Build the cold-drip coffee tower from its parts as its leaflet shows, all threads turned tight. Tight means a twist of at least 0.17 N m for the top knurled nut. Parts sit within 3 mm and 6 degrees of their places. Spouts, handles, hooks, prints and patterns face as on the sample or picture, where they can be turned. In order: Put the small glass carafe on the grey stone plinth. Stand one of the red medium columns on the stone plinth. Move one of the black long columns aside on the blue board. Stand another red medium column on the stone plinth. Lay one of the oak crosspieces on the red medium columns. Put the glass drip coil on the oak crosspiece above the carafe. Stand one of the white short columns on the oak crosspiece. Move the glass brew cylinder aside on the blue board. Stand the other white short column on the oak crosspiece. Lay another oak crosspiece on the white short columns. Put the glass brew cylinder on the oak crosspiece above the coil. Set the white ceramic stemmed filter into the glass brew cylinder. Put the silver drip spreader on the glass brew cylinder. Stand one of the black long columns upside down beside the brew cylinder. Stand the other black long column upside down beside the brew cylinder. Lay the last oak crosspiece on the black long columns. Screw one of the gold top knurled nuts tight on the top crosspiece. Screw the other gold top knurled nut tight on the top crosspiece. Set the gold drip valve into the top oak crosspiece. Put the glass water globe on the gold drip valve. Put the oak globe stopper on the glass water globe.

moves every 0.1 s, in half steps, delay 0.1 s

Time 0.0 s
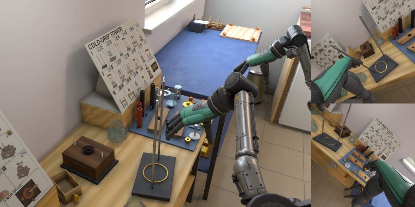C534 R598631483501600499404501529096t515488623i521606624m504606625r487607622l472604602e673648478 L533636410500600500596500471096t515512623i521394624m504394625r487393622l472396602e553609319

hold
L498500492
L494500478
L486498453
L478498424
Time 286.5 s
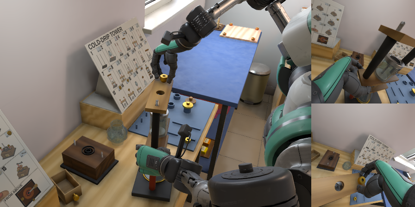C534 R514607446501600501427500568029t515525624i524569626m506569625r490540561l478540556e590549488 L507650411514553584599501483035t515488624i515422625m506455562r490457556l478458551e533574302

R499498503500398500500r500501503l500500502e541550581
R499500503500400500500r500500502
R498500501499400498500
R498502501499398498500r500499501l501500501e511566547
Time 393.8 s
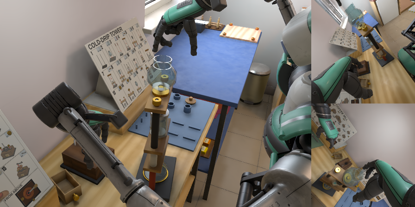C534 R519577427503598518402500518068t515495625i519601626m505554604r490540566l479539559e595541481 L473621376500600500480500402050t515498624i515409625m506457575r490460566l478461559e526599304

hold
hold
hold
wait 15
R505502508t500511502i499495502
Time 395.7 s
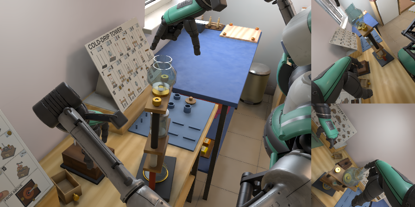C534 R519577427503598518402500518072t515488623i516605624m506544575r490540566l479539559e595541481 L473621376500600500480500402050t515498624i515409625m506457575r490460566l478461559e526599304

R508504521t500517502i499490502
R517510542498498501500t500516501i500489501
R524520561498496501500t500511500i500491500
R530532578497490499500t500510500e545532576
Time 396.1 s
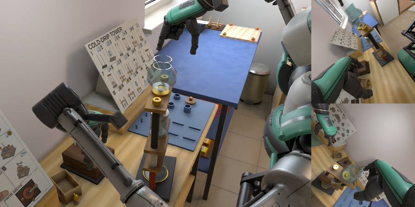C534 R521578433502599517402499517049t515505625i515593627m506544575r490540566l479539559e597542485 L473621376500600500480500402050t515498624i515409625m506457575r490460566l478461559e526599304

R530544585494484499500t500513500i500492499e554546586
R529556588492478498500t500513500i500491500e558564593
R528566586490472499500t500510500i500490500e560580592
R525570586489470497500t500502500i500489500e564586583
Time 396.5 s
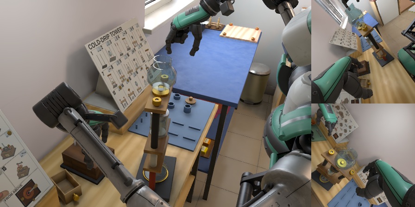C534 R527589450501599512400500505029t515519625i515583626m506544575r490540566l479539559e607552502 L473621376500600500480500402050t515498624i515409625m506457575r490460566l478461559e526599304

R524572584489470497500t500501500i500489500e567588569
R523572582492474498500t500502500i500494500e567586555
R523574582494480499500t500502499i500496499e566580541
R521574583497488499500t501512497i501488497m500500498r500500498l500501499
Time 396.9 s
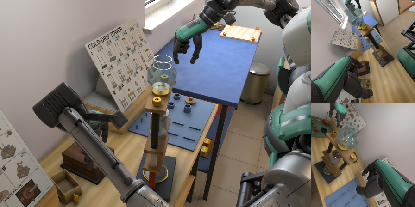C534 R532604466500600505401501484021t515522625i515572626m506543575r490540566l479539559e621570517 L473621377500600500480500402050t515498624i515409625m506457575r490460566l478461559e526599304

R521572583497494499500t500504499i500495499m500500499r500500499l500501500
R523574582t501509498i501491498m500500498r500500498l500500499
R523574582500498500500t499494501i499505501m500500501r500500501l501500501
R522574581500496500500
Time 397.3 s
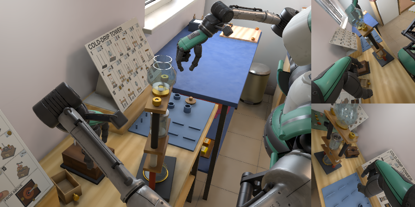C534 R537619483501600503402501480008t516531623i516563624m506543573r490540564l478539559e634584522 L473621376500600500480500402050t515498624i515409625m506457575r490460566l478461559e526599304

R522574581
R523574582500498500500
R523574582500498500500
R522574581500498500500
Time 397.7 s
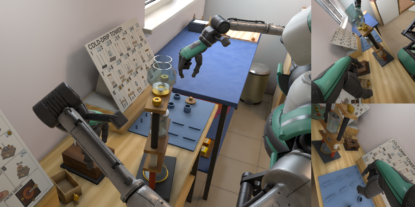C534 R541635500500600502403501477018t515523624i515570625m506543574r490540566l479539560e645595522 L473621376500600500480500402050t515498624i515409625m506457575r490460566l478461559e526599304

R522574581500498500500
R523574582500496500500
R523574582
R522572581498498501500
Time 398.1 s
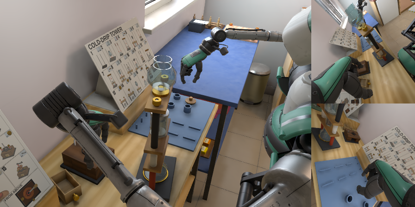C534 R546650517500600501403500475019t515523624i515570625m506543574r490540566l479539560e652599520 L473621376500600500480500402050t515498624i515409625m506457575r490460566l478461559e526599304

R522574581497498499500
R523574582500496500500
R522574581
R521572579500498500500
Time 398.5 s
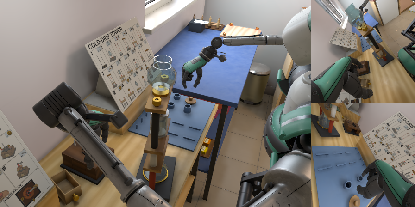C534 R550666533500600499404500473019t515523624i515570625m506543574r490540566l479539560e651600520 L473621376499600500480500402050t515498624i515409625m506457575r490460566l478461559e526599304

R521570574500498500500
R519564564500498500500
R515556550
R509542532502498499500
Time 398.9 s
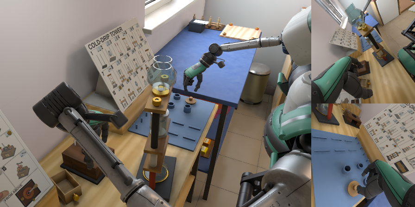C534 R554680548500600498404499471019t515523624i515570625m506543574r490540566l479539560e646601522 L473621377499600500480500402050t515498624i515409625m506457575r490460566l478461559e526599304

R503530517
R501516506
hold
R502500499
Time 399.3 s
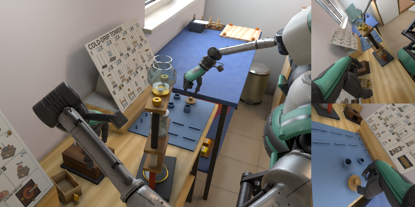C534 R555685551500600499404500471019t515523624i515570625m506543574r490540566l479539560e641602523 L473621376500600500480500402050t515498624i515409625m506457575r490460566l478461559e526599304

hold
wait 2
R500502500
R499506498
R501514497
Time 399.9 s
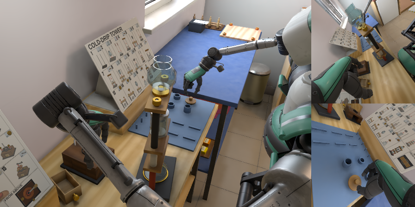C534 R555685551500600499404500471019t515523624i515570625m506543574r490540566l479539560e641602523 L473621376500600500480500402050t515498624i515409625m506457575r490460566l478461559e526599304

R503520498
R502524499
R500524500
R500518500
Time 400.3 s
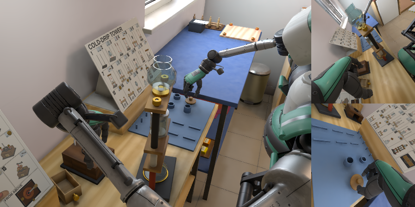C534 R555689551500600499404500471019t515523624i515570625m506543574r490540566l479539560e640602523 L473621376500600500479500402050t515498624i515409625m506457575r490460566l478461559e526599304

R500508500
R500502500
hold
hold
R500500500t501505500i500497500
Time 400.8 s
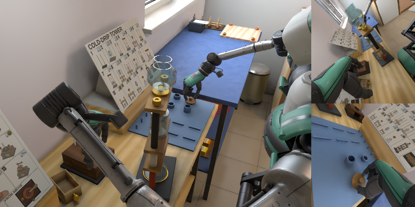C534 R555692551500600499404500471019t515523624i515570625m506543574r490540566l479539560e639603523 L473621376500600500479500402050t515498624i515409625m506457575r490460566l478461559e526599304

hold
R500502500i500497500
Rt500503500i500497500
Rt500503500i500497500
R502502499i500497500
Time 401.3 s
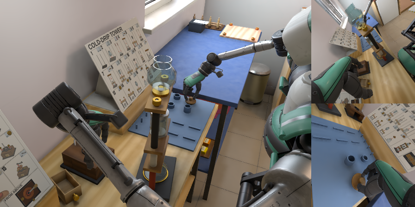C534 R555692551500600499404500471011t515529624i515566625m506543574r490540566l479539560e639603523 L473621376500600500480500402050t515498624i515409625m506457575r490460566l478461559e526599304

Rt500503500i500496500
Rt500498500
Ri500496500
Ri500495500
hold
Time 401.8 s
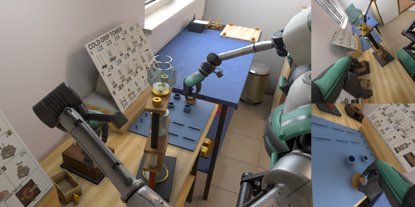C534 R555692550500600499404500471010t515528624i515563625m506543574r490540566l479539560e639603523 L473621376500600500480500402050t515498624i515409625m506457575r490460566l478461559e526599304

Ri501496500
Ri501495500
Rt500501500i500499500
Rt500506499i500496498m500500499r500500499l500500499
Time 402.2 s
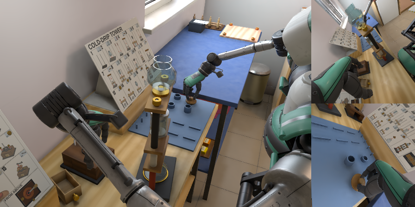C534 R555692550500600499404500471009t515527624i516558626m506543574r490540566l479539560e639603523 L473621376500600500480500402050t515498624i515409625m506457575r490460566l478461559e526599304

Rt501510498i501493497m500500497r500500497l500500497
Rt501512497i502490496
R500500500m500500497r500500497l501500497
R500496500m500500497r500500497
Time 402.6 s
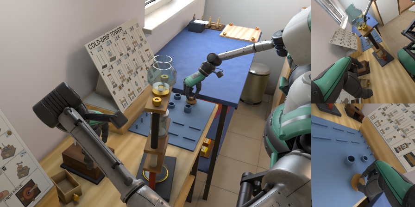C534 R555692551500600499404500471006t515529624i516557625m506543571r490540563l479539557e639603523 L473621376500600500479500402050t515498624i515409625m506457575r490460566l478461559e526599304

R499488498m500500497l501500498
R497472492m500500497r500500497l500500498
R494458483
R489440467m500500497r500501497l500500498
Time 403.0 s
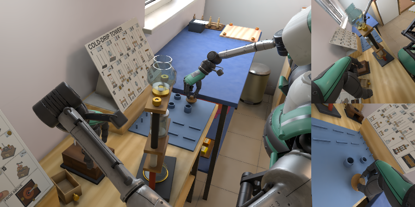C534 R555689550500600499404500471006t515529624i516557625m506544568r490540560l479540554e640603523 L473621377500600500479500402050t515498624i515409625m506457575r490460566l478461559e526599304

R481426451
R475416438501500502500m500500497l500501498
R473412430
R473410427498502501500m500501498r499501499
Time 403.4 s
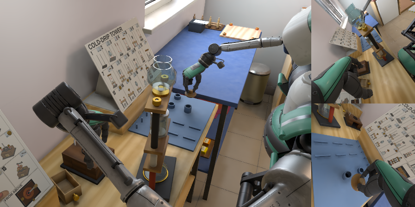C534 R551673539500600500404500471006t515529624i516557625m506544565r490541557l479540552e647601521 L473621376500600500479500402050t515498624i515409625m506457575r490460566l478461559e526599304

R473410427
R473412427m500501499r500501499l500501499
R472412425
R472412425
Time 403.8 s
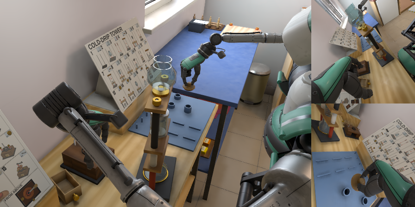C534 R545655524500600500404500472007t515529624i516557625m506545563r490542556l478541551e650600520 L473621376500600500479500402050t515498624i515409625m506457575r490460566l478461559e526599304

R472410425r499502499
R472410425
R472412425
R471414424499504498500e459468507 Le499500498
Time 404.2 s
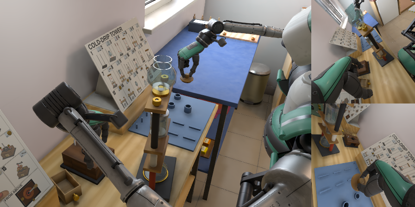C534 R540637509500600500404500472007t515529624i516557625m506545563r490543556l478542551e647597521 L473621376500600500479500402050t515498624i515409625m506457575r490460566l478461559e526599304

R472414421500506500500e457460506
R472414421500510500500
R472418418500512500500
R473422415500514500500
